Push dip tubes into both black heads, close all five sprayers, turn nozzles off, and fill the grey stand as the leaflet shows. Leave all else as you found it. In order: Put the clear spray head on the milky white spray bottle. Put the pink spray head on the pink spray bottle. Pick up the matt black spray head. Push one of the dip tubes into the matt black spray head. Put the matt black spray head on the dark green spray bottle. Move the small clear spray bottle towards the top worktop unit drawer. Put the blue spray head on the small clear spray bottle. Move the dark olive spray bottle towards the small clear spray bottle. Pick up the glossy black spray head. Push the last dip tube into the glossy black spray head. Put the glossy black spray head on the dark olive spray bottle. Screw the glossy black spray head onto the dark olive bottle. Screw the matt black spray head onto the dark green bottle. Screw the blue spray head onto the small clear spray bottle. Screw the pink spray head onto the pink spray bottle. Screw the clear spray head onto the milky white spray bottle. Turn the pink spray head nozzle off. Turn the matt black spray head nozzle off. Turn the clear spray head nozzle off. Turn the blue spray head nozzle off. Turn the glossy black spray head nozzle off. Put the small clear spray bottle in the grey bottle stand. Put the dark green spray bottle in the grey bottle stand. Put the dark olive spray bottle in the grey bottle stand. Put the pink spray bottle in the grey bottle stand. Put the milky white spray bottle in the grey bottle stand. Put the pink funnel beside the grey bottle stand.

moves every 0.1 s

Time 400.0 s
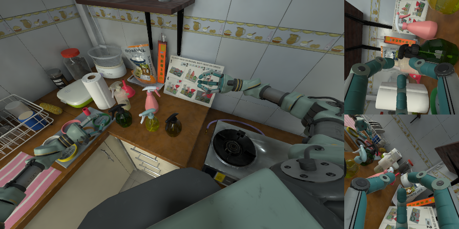C549 R534593386401499516515463592027t500479647i518510646m482511646e616575312 L409628358562500579551577460030t500523647i519488646m480489646e380606243 E478549

L522497529
L519497525
R500499499 L512499515
L506498506
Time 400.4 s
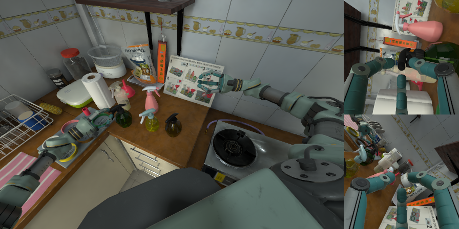C549 R534593386401499516515463592027t500479647i518510646m482511646e616575312 L415627366562500578550577460030t500523647i519488646m480489646e384607251 E478549

hold
hold
hold
hold
Lt500495500i497502500m504502500
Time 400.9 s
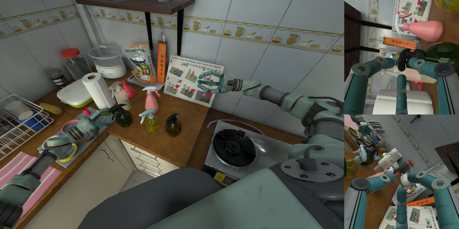C549 R534593386401499516515463592027t500479647i518510646m482511646e616575312 L415627366562500579550577460030t500523647i519488646m480489646e385607252 E478549

hold
Lt500495500m504502500
Lt500495500i497502500m504502500
Lt500495500i497502500m504502500
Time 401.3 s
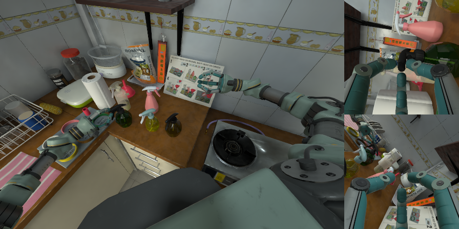C549 R534593386401499516515463592027t500479647i518510646m482511646e616575312 L415627366562500579550577460020t500517647i516490646m484491647e384607252 E478549

Lt500495500i497502500m504503500
Lt500495500i497502500m504503500
Lt500500499i497502501m504503500
Li497502501m501500500
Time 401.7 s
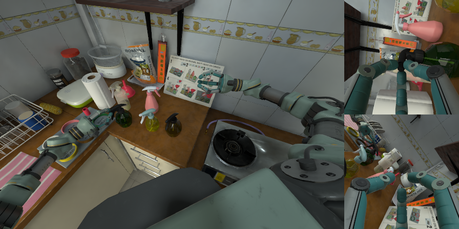C549 R534593386401499516515463592027t500479647i518510646m482511646e616575312 L415627366562500579550577460012t500513647i513492647m488493647e385607252 E478549

Lt500501499i496503500
Lt500497499i497501498m504502498
Lt500493498i494504496m509505496
Lt500493497i493504495m510506495
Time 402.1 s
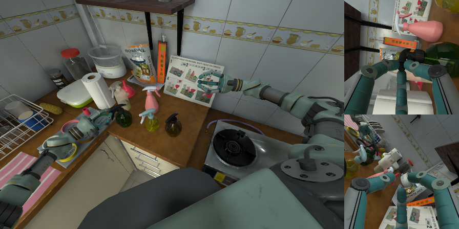C549 R534593386401499516515463592027t500479647i518510646m482511646e616575312 L415627366562500579550577460010t500513646i511494647m489494647e385607252 E478549

Lm509505495
hold
Li493504496
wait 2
L500499498511501514500
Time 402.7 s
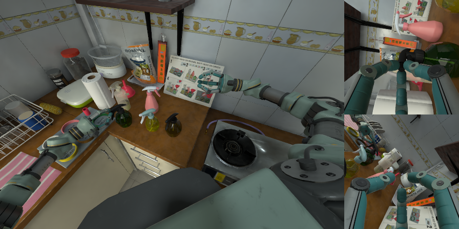C549 R534593386401499516515463592027t500479647i518510646m482511646e616575312 L415627366562500579550577460009t500512646i511494646m489494647e385607252 E478549

L500499498522501528500
L500499498532500540500
L499499498536500545500
L499498498538500548500t500493497i492505496m510505495
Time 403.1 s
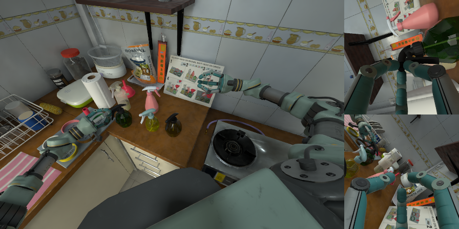C549 R534593386401499516515463592027t500479647i518510646m482511646e616575312 L415627366562500578509599493009t500512646i511494646m489494647e386609252 E478549

L499498498539500549500t500492497i491505495m511506494
L500498498538500548500t500491496i490506494m512506493
L500498499538500547500
L500498499535500544500
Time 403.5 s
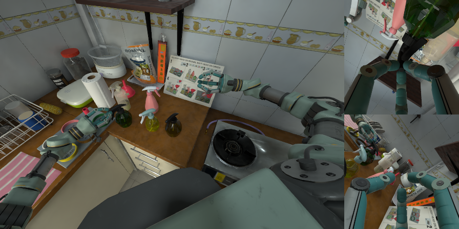C549 R534593386401499516515463592027t500479647i518510646m482511646e616575312 L415627366562500578456583535008t500512646i511494646m490493646e389611251 E478549

L500499498532500540500
L500499498528500535500
L500499498524500530500
L499499499516500520500t500493497i492505496m510505495
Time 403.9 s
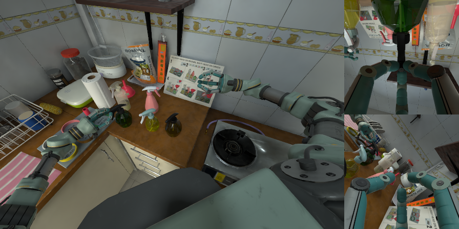C549 R534593386401499516515463592027t500479647i518510646m482511646e616575312 L415627366562500578430545556008t500512646i510492646m489495647e390613251 E478549

L499499498509500511500t500494497i495505497m510503495
Li495506497
L500498498i495507497m512502495
Lt500493497i494508496m513503494
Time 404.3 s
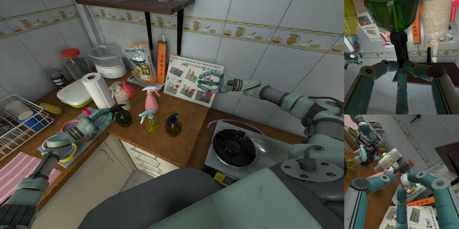C549 R534593386401499516515463592027t500479647i518510646m482511646e616575312 L415627366562500578427537558009t500512646i510492646m489495647e391614251 E478549

Lt500492496i493509495m514503493
Lt500496498i496505498m507502497
Lt500501500i499500500m499500500
Lt500502500i501499500m498499500
Lt500503500i503499500m498498500
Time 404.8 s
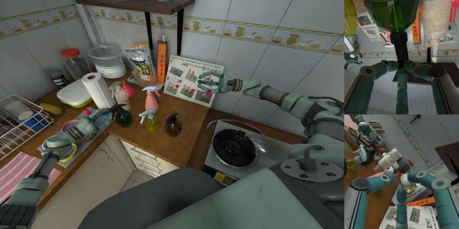C549 R534593386401499516515463592027t500479647i518510646m482511646e616575312 L415627366562500578427537558011t500513646i510491647m487495647e391614251 E478549

Lt500503500i504498500m497498500
Lt500506500i506497500m495496500
Li505498500
Lt500504500i504500500
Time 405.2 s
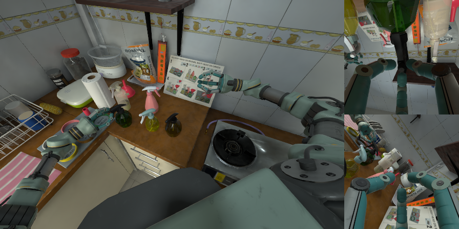C549 R534593386401499516515463592027t500479647i518510646m482511646e616575312 L415627366562500578427537558023t500519646i516489647m483491647e391614251 E478549

hold
hold
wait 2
L492499489t500502500i502499500m498499500
L485497481
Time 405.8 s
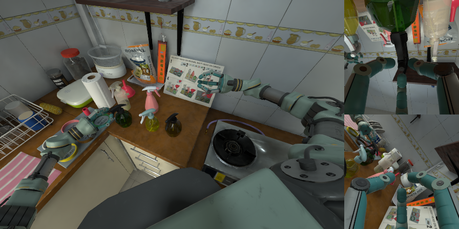C549 R534593386401499516515463592027t500479647i518510646m482511646e616575312 L414627365562500578427537558027t500522646i519489647m481490647e390614251 E478549

L482486479m499499500
L486474486
L490467504502497502500
L493467523503493504500
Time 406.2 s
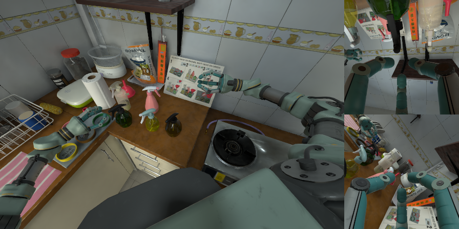C549 R534593386401499516515463592027t500479647i518510646m482511646e616575312 L410620363561500579426536557029t500523646i520489647m480489647e385611246 E478549

L494476541505488507500
L494486550506484510500
L494494554507481511500
L494497552506481512500
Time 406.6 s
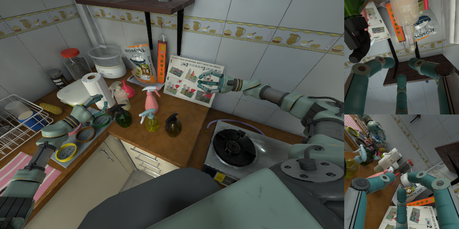C549 R534593386401499516515463592027t500479647i518510646m482511646e616575312 L407615379546500589414524545029t500523646i520489647m480489647e389609255 E478549

L495498536504486508500
L497498518
hold
hold
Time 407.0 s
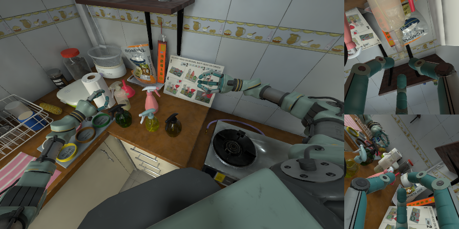C549 R534593386401499516515463592027t500479647i518510646m482511646e616575312 L406615387538500593409518537029t500523646i520489647m480489647e394609262 E478549

hold
hold
L506498514
L511497527501499501500
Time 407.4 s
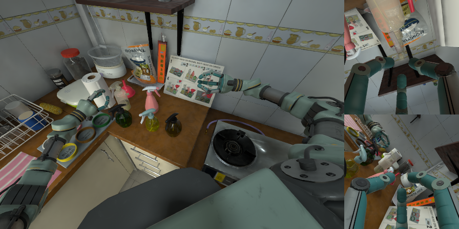C549 R534593386401499516515463592027t500479647i518510646m482511646e616575312 L407615389537500593409518537029t500523646i520489647m480489647e395609263 E478549

L514496533
L512498527
L508498516
hold
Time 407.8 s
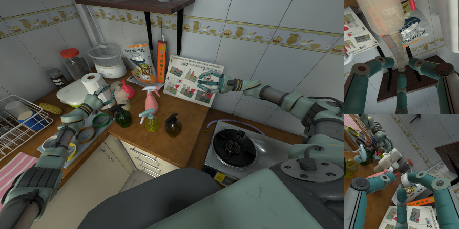C549 R534593386401499516515463592027t500479647i518510646m482511646e616575311 L410615398537500593408517536029t500523646i520489647m480489647e403605274 E478549

hold
hold
L499498498
hold
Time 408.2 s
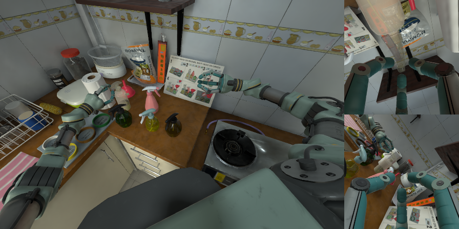C549 R534593386401499516515463592027t500479647i518510646m482511646e616575312 L410615398537500593408517536029t500523646i520489647m480489647e403605275 E478549

hold
hold
hold
hold
L499497496
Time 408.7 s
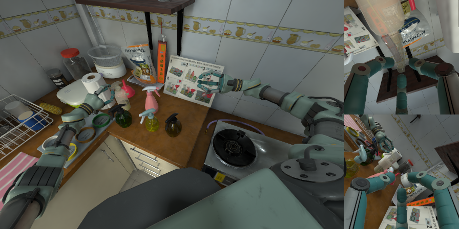C549 R534593386401499516515463592027t500479647i518510646m482511646e616575312 L410615399537500593408517536029t500523646i520489647m480489647e403605275 E478549

hold
hold
hold
L501498498t500496500i497502500m503502500
L502498498t500498499i496502498m505502498
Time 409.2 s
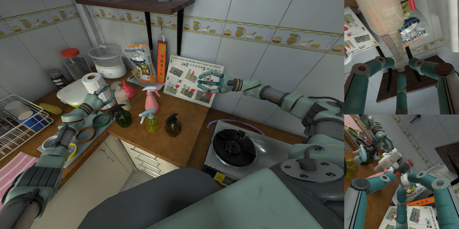C549 R534593386401499516515463592027t500479647i518510646m482511646e616575312 L410615398536500593408517536028t500522646i519489647m481489647e403605274 E478549

Lt500498500i497502500m503501500
L501498498t500498500i497502499m503502499
Lt500495498i494504497m506504497
Lt500500501i499500500m501501500
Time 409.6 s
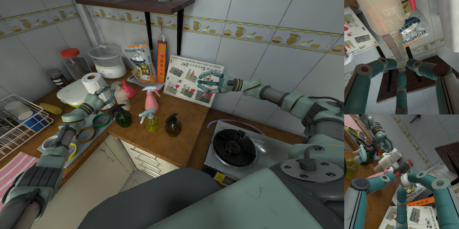C549 R534593386401499516515463592027t500479647i518510646m482511646e616575312 L411615398537500593408517536018t500518646i515492645m486492645e403605274 E478549

Lt500501501i502499501m498499501
Li503498502m496497502
Lt500495500m502501501
Lt500495500
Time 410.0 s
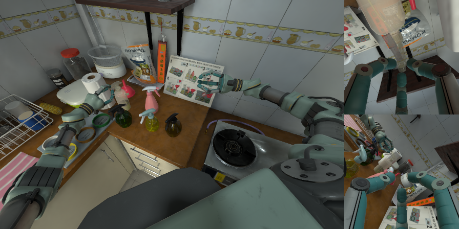C549 R534593386401499516515463592027t500479647i518510646m482511646e616575312 L411615398537500593408517536021t500518647i517491646m484491647e403605274 E478549

Lt500495500m504502500
Lt500495500m505503500
Lt500495500m505503500
Lt500499499i498501499m502501498
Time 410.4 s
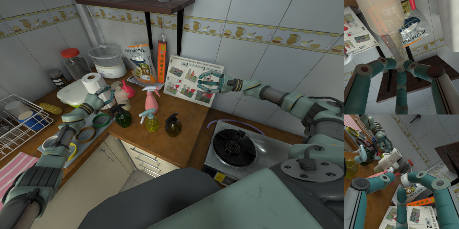C549 R534593386401499516515463592027t500479647i518510646m482511646e616575312 L411615398537500593408517536014t500513647i517490647m488493647e403605274 E478549

Lt500497498i494503498m506504496
Lm505503496
Lt500497498
Lt500496498i495503498m507503497
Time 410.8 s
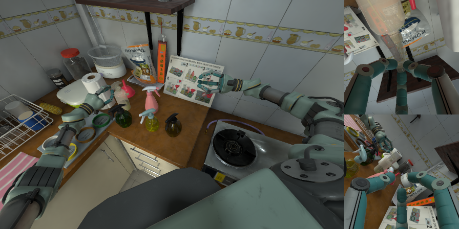C549 R534593386401499516515463592027t500479647i518510646m482511646e616575312 L411615398537500593408517536012t500512646i515492646m489494646e403605274 E478549

Lt500495498i494503497m508504496
hold
hold
L500498498506500516500t500496498
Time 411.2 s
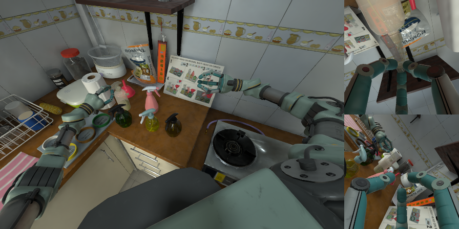C549 R534593386401499516515463592027t500479647i518510646m482511646e616575312 L411615398537500593408516536011t500511646i515492646m489494646e403605274 E478549

L500498498513500533500
L500498498519500547500
L500498497521500554500
L500498497522500557500t500495497i494504497m509504495
